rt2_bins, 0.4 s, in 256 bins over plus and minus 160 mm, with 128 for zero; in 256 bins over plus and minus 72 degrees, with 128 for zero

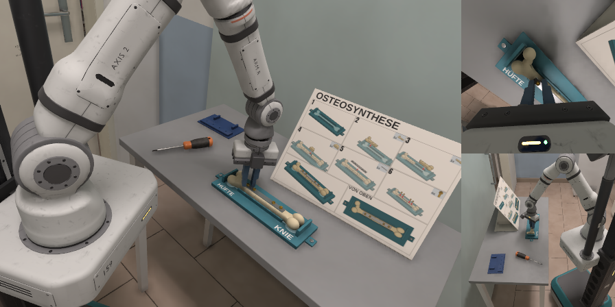R 368 324 51, -1 0 -100, 93 36 -1, 14. Base. Camera 433 -363 596, -15 82 -56, 96 26 12

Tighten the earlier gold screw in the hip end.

0 128 128 128 128 128 128 254 128 128 128
